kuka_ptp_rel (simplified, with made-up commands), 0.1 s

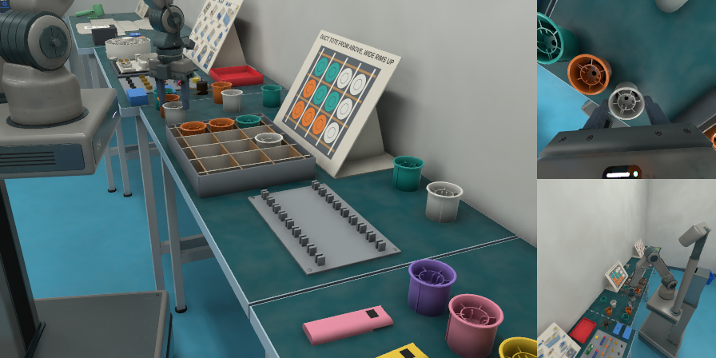R joints -56 29 -9 132 13 19 -25, 306 272 818, 0 1 -100, 87 -49 0, 62. Torso joints 493. Base. Camera 423 -1113 1236, 9 90 -43, 99 -10 -1

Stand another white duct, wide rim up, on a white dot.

PTP_REL {A1 -0.88, A2 -1.46, A3 -1.01, A4 0.11, A5 -0.14, A6 1.40, A7 0.11}
GRIP(50.5)
